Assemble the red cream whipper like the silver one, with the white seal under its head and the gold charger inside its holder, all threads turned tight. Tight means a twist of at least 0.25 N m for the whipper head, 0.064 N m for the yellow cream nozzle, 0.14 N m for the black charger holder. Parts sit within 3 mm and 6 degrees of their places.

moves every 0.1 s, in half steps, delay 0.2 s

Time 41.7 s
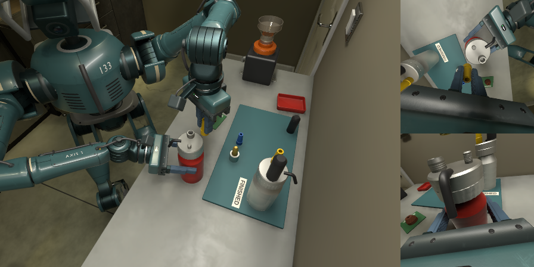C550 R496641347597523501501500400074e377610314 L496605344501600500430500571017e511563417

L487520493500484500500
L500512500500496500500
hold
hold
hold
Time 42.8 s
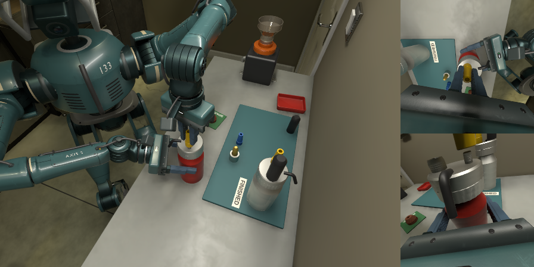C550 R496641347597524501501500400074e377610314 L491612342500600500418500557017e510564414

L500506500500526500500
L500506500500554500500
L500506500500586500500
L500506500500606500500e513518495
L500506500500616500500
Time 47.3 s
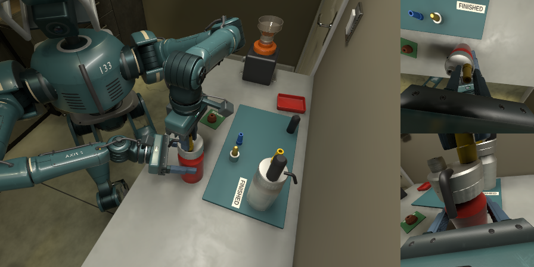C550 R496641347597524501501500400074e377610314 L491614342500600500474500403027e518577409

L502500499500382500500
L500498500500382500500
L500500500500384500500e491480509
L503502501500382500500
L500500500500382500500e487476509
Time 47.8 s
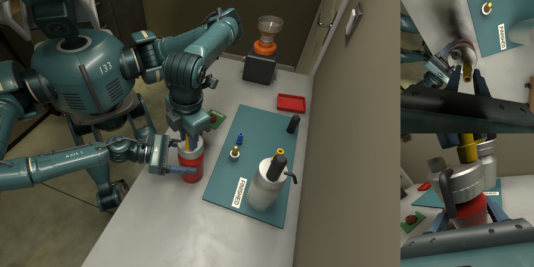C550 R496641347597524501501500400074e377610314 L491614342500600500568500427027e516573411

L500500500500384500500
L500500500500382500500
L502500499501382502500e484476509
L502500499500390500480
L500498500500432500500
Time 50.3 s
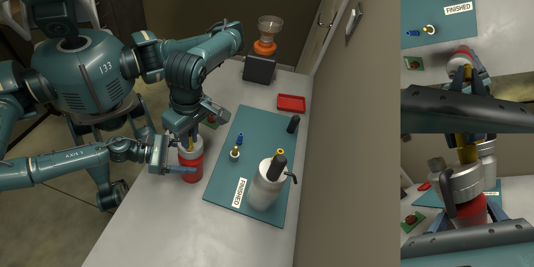C550 R496641347597524501501500400074e377610314 L491614342500600500416500445017e519581408

L500502500500608500500e504514495
L500502500500568500500
hold
L500502500501504502500
hold
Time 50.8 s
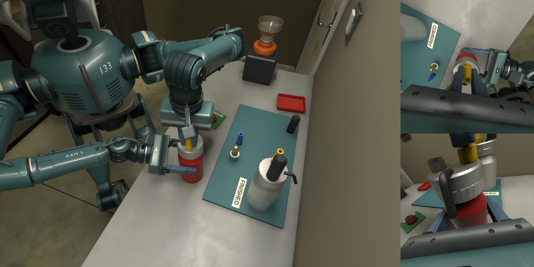C550 R496641347597524501501500400074e377610314 L491614342501600500401501516017e520583407

hold
L500502500500500500510
hold
hold
L500500500
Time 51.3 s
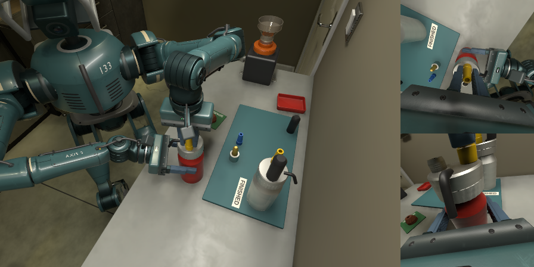C550 R496641347597524501501500400074e377610314 L491614342501600500401500517025e520583407

L500500500498492501500
L500500500500450500500
L500500500500406500500
L500500500500386500500e496480509
L503498501500384500500
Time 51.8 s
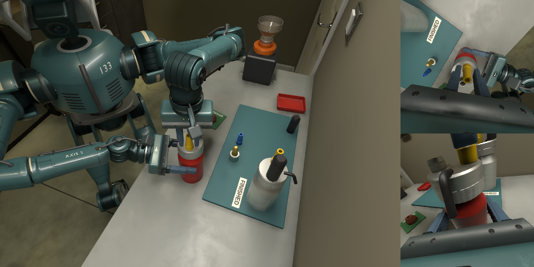C550 R496641347597524501501500400074e377610314 L491615341500600500402500480027e520583407

L500498500500382500500
L500500500501382502500e493482508
L502500499500384500500
L502500499500384500500
L499500498500382500500
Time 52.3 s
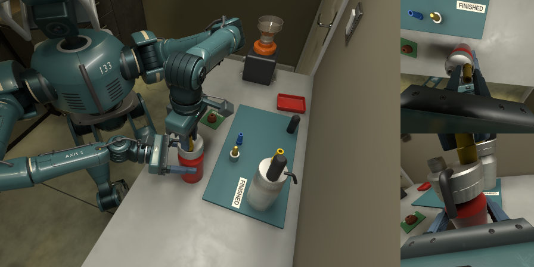C550 R496641347597524501501500400074e377610314 L491614342500600500464500407027e519578409

L500500500500380500500e491478509
L500500500500380500500
L500500500501384502500
L502500499501384502500e489478508
L502500499500382500500
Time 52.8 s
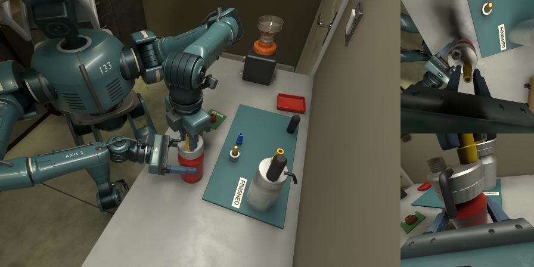C550 R496641347597524501501500400074e377610314 L491615342500600500576500435027e516573411

L500500500500384500500
L500500500500392500480
L500500500500432500500e489482506
L500500500500476500500
L500500500
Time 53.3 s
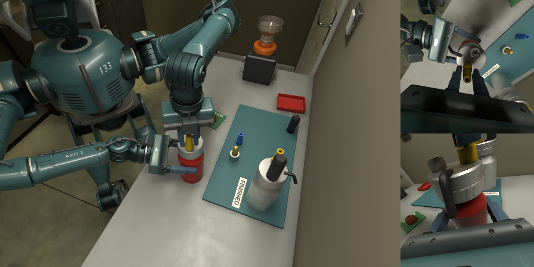C550 R496641347597524501501500400074e377610314 L491614342500600500597500524018e513567413

L500500500500506500500
L500500500500540500500
L500500500500578500500
L500500500500600500500
L500500500500612500500e510518493
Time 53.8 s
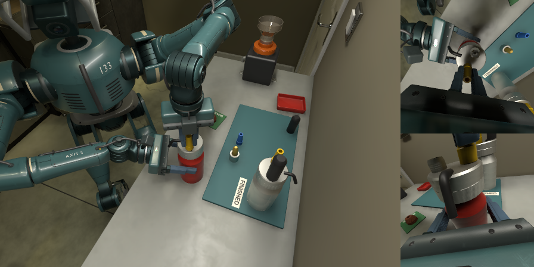C550 R496641347597524501501500400074e377610314 L491614342500600500600500496017e514569413

L500500500500616500500
L500500500500616500500
L500502500500618500500
L500502500498616501500e509516495
L500502500498616501500
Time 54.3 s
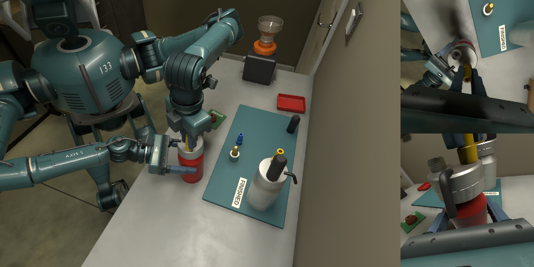C550 R496641347597524501501500400074e377610314 L491614342500600500552500415017e516574411

L500502500498618501500
L500502500500618500500e506518494
L500502500500618500500
L500502500498618501500
L500502500498614501500e504514495
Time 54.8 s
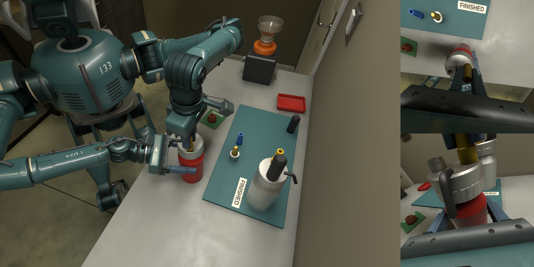C550 R496641347597524501501500400074e377610314 L491614342500600500437500422017e519580408

L500502500500602500500
L500502500500590500500
L500502500500576500500
L500502500500560500500
L499502498500536500500
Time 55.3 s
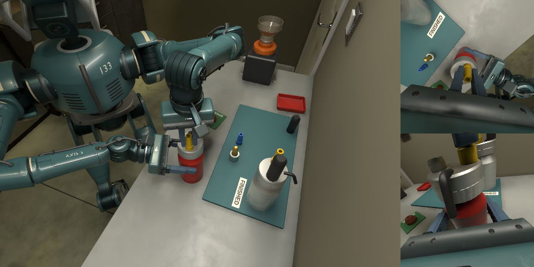C550 R496641347597524500500500400074e377610314 L491614342500600500400500501017e520583407

hold
hold
L500502500500502500510
hold
hold
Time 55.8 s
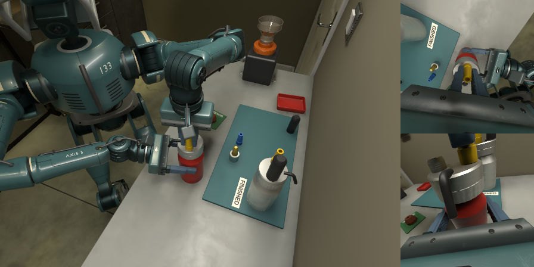C550 R496641347597524500500500400074e377610314 L491614342500600500401500517017e520584406

hold
hold
hold
L500488500
L502474499500498500500
L508448502500496500500e488472504
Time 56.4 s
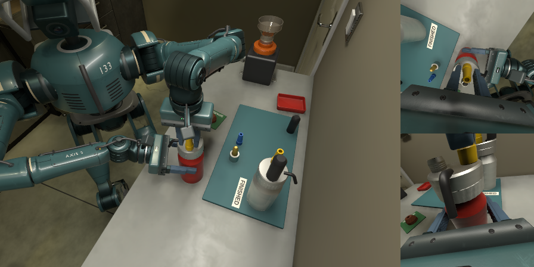C550 R496641347597524501501500400074e377610314 L491614342500600500401500517027e520584406

L522432511500490500506e489464513
L558456528500476500500e506472540
L588500541500462500500e527498563
L596540544500450500500e538526566
L588568541500444500500e539540563
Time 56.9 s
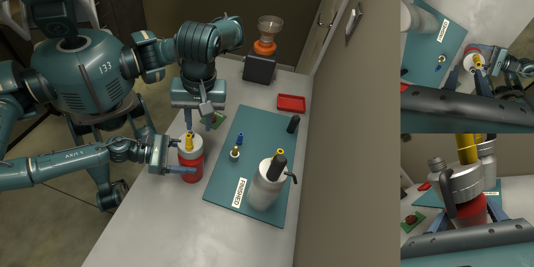C550 R496641347597524501501500400074e377610314 L500603346500600500400500503033e519578410

L576588536500444500500
L565596533500446500500
L553594526502454499500
L542584518502466499500
L526560511500478500500
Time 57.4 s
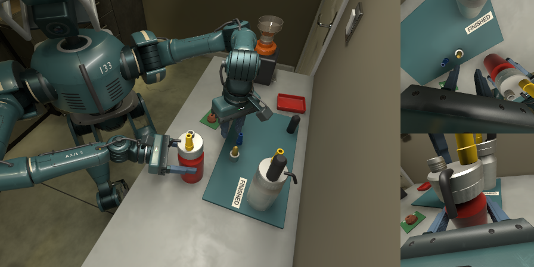C550 R496641347597524501501500400074e377610314 L523626357500600500413500451033e529591429

L513538507500488500500
L504518503
hold
hold
hold
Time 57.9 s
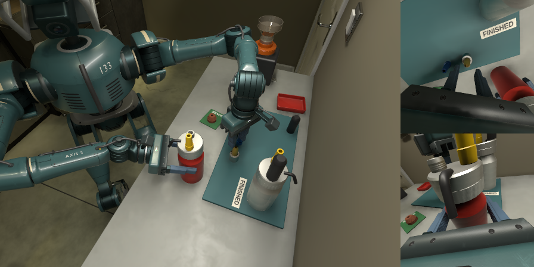C550 R496641347597524501501500400074e377610314 L526636359500600500419500441033e531595433

L502510499
L502524499
L500540500e502506508
L500546500
L502542499
L500534500
L500520500
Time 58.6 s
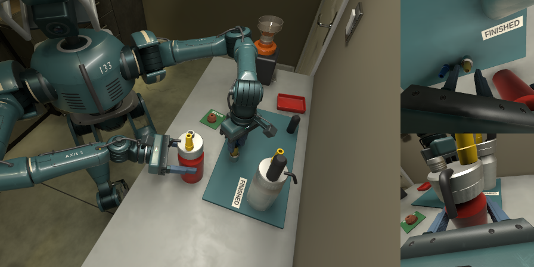C550 R496641347597524501501500400074e377610314 L526645359500600500419500441033e531598433

L500510500
hold
hold
L502500499500500500474
hold
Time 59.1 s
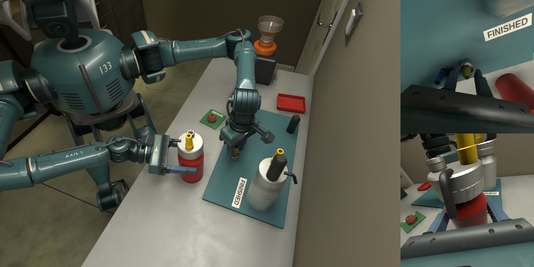C550 R496641347597524501501500400074e377610314 L526649359500600500419500442033e532599433

hold
hold
hold
hold
hold
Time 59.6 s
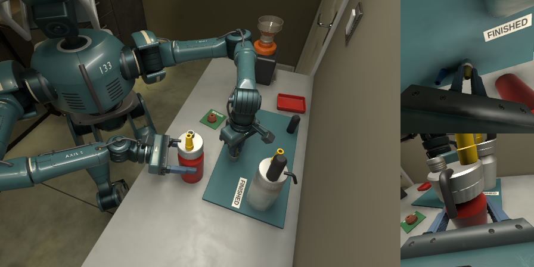C550 R496641347597524501501500400074e377610314 L526649359500600500419500442016e532599433

hold
L500494500
L500482500
L500456500
L497430499500502500500
L489406497500508500500
L479392495500516500500e486456483
L465392494500520500500e482450475
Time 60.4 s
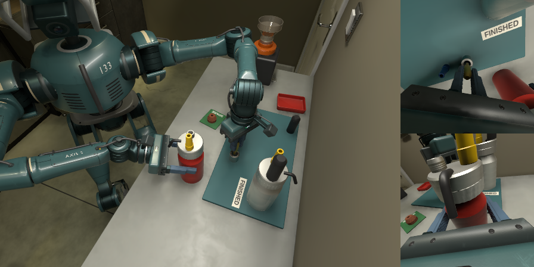C550 R496641347597524501501500400074e377610314 L526639359500600500419500442016e531596433

L451396490500524500500e479452470
L438404486500526500500e475448466
L426414485501526502500e467440468
L414426483501524502500e461436469
L408442481500522500500e459440470
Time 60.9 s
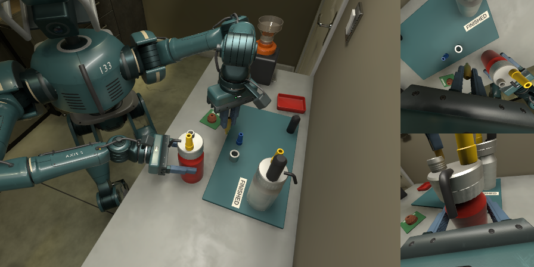C550 R496641347597524501501500400074e377610314 L515611356500600500409500459016e526583426

L418480483500516500500e471464475
L437514488500512500500e486488483
L467526493
L489520497499502503500
hold
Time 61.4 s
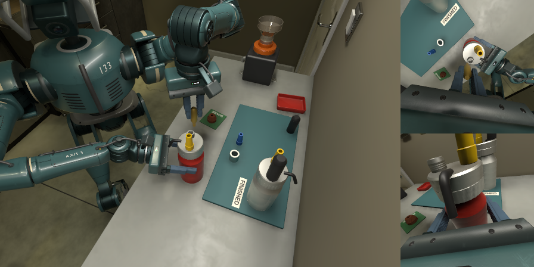C550 R496641347597524501501500400074e377610314 L493600352501600500403501476016e518571418

L503504501
hold
hold
L502502499
L502506499502500499500
